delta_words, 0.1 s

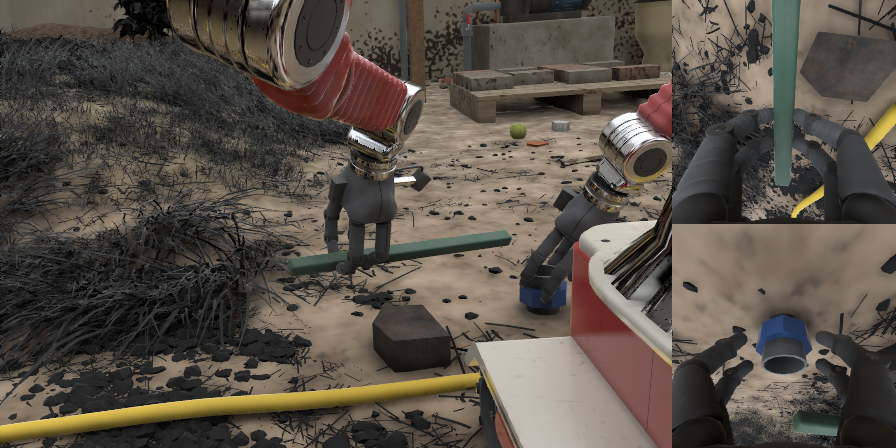R 303 386 909, -35 88 32, -68 0 -74, 76, tips 18 -49 147, 18 44 146, -18 46 147, -18 -46 147. L -1 305 835, -22 91 35, 32 41 -85, 15, tips 18 15 145, 18 -16 145, -18 -16 145, -18 15 145. Camera 448, -2 29 96, 100 7 0

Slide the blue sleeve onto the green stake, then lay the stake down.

R left 5 down 15 away 6 tipaway 0 close 10t500507500i500495500m500492500r500508500 L left 31 down 3 near 32 tipnear 1 tipright 10 close 15t500472483i500539476m500538477r500461476
